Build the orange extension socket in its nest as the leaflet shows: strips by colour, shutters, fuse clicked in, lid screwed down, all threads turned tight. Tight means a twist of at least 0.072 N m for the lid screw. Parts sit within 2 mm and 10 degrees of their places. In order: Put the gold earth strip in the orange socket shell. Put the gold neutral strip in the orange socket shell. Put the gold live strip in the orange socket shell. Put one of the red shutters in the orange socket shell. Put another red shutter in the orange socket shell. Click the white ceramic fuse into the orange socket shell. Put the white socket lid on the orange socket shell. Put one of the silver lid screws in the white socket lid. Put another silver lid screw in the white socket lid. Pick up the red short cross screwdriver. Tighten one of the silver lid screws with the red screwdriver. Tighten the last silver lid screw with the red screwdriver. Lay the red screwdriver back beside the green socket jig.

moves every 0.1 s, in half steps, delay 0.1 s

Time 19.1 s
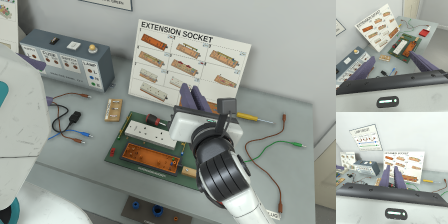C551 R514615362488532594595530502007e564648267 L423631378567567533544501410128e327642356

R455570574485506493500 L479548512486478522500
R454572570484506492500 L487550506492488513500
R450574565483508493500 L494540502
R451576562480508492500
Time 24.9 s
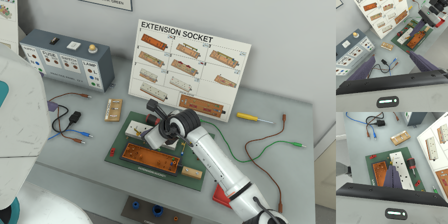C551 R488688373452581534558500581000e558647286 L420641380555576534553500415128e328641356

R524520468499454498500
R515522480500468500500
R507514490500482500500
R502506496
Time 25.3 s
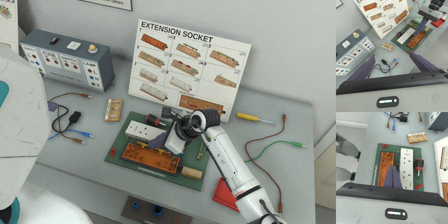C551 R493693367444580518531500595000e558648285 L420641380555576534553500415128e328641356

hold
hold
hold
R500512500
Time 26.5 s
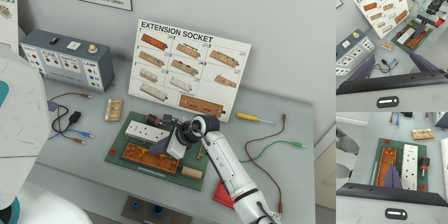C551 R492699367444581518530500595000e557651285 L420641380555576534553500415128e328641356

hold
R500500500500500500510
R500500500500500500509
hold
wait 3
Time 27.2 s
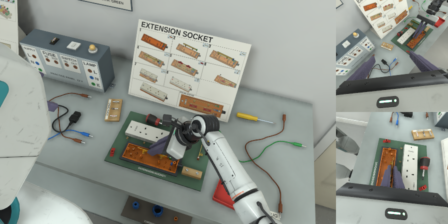C551 R492699367444581518530500595009e557651285 L420641380555576534553500415128e328641356

R500492500
R500480500
R505472504500508500505
R515474507500520500500
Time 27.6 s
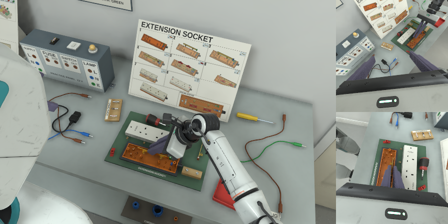C551 R493696367444581518531500595009e558649285 L420641380555576534553500415128e328641356

R525478511500534500500
R534482517500548500500
R539486521500556500500
R541490523500558500500
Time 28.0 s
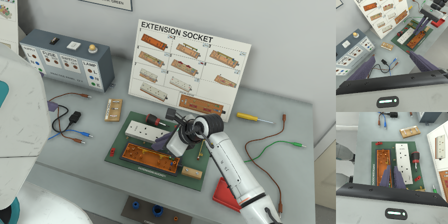C551 R499691370452581534558500582014e561646278 L420641380555576534553500415128e328641356

R541492523500558500500
R541494520500558500500
R541496520500558500500
R542498521500558500500
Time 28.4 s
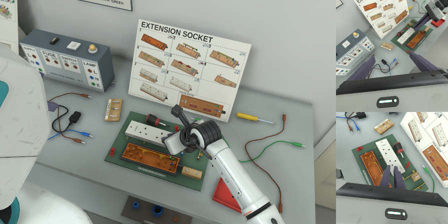C551 R508690375471581551587500549014e563645274 L420641380555576534553500415128e328641356

R542500521500558500500
R539500521500558500500
R539504521500558500500
R539508521502558499500
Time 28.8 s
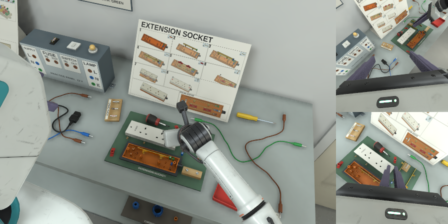C551 R517690379495581559600500508014e561646279 L420641380555576534553500415128e328641356

R537514518500552500500e484508536
R526520513500538500500
R516516508502524499500
R507510503
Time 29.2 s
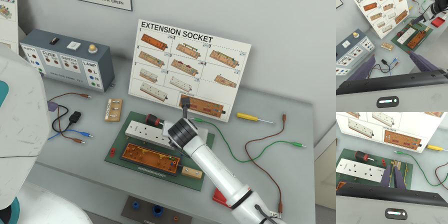C551 R524693383515581557597500474014e558649285 L420641380555576534553500415128e328641356

R500502500500502500500
R500500500
hold
R500508500
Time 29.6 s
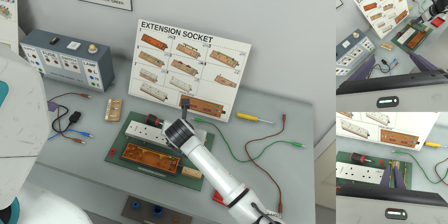C551 R524694383517581557596500471014e558649285 L420641380555576534553500415128e328641356

R499522498
R499530498
R500526500
R500518500
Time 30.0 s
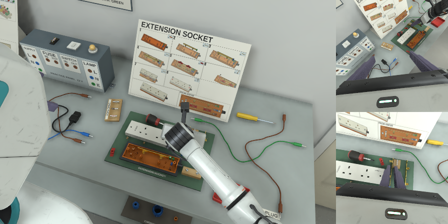C551 R524699383517581557596500471014e557651284 L420641380555576534553500415128e328641356

R500508500
hold
hold
R502500499500500500486
hold
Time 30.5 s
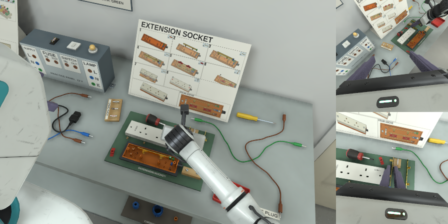C551 R524700383517581557596500471014e557651284 L420641380555576534553500415128e328641356

R500500500
hold
hold
hold
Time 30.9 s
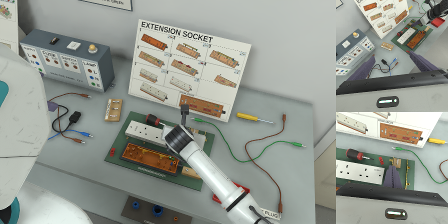C551 R524700383517581557596500471000e557651284 L420641380555576534553500415128e328641356

hold
hold
R500488500
R500474500
R500464500
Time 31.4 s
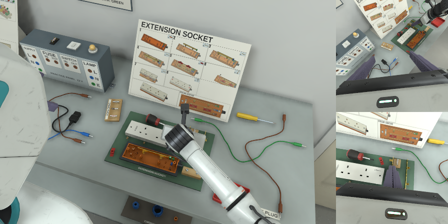C551 R524697383517581557596500471000e557650284 L420641380555576534553500415128e328641356

R499460498500498500500
R491466494500486500500
R480476490500472500500
R469484480500458500500
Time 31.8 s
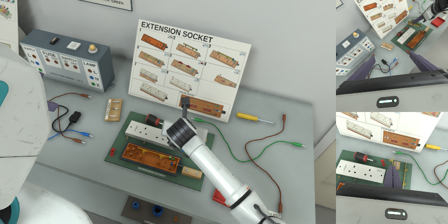C551 R522690382511581558598500482000e559647283 L420641380555576534553500415128e328641356

R460488475500448500500
R457492474500444500500
R457494474498442501500
R457498474498442501500
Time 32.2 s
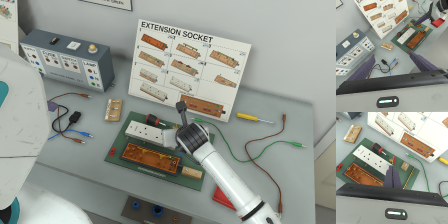C551 R513688376486581557597500523000e562645275 L420641380555576534553500415128e328641356

R459498473500442500500e507488483
R457500471500440500500
R459500473500442500500
R457504474500442500500
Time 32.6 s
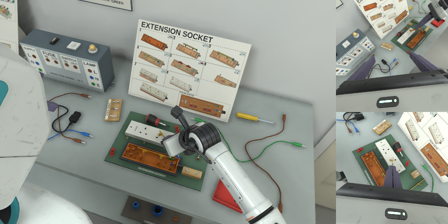C551 R504688370463581546578500563000e563643273 L420641380555576534553500415128e328641356

R456508473500442500500
R456510473500442500500
R460514475500444500500
R466518480500454500500
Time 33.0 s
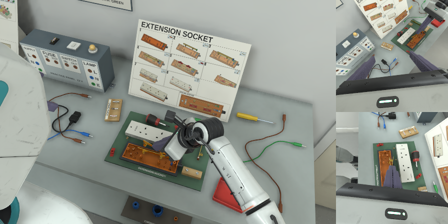C551 R494690364447581526544500590000e561646279 L420641380555576534553500415128e328641356

R478522486500468500500
R490516493500484500500
hold
R500500500
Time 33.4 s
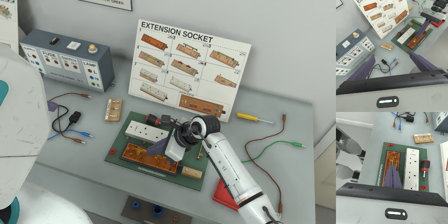C551 R491693362444581518530500595000e559648282 L420641380555576534553500415128e328641356

hold
hold
R501512502
R501522502
R500522500
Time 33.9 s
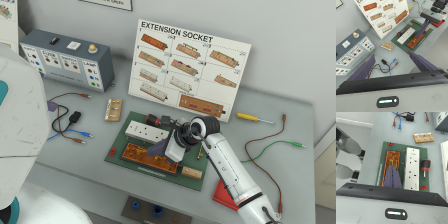C551 R491696362444581518530500595000e559649282 L420641380555576534553500415128e328641356

R500516500
R500514500
R500512500
hold
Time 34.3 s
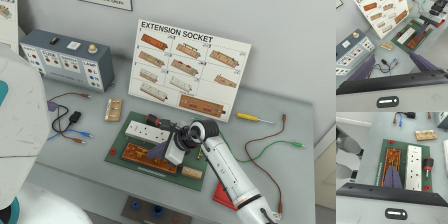C551 R491699362444581518530500595000e559650281 L420641380555576534553500415128e328641356

hold
hold
R500500500500500500510
R500500500500500500509
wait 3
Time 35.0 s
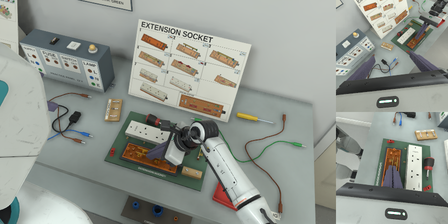C551 R491699362444581518530500595009e559650281 L420641380555576534553500415128e328641356

hold
R500494500
R500480500
R508472501500508500505
R520474508500520500500
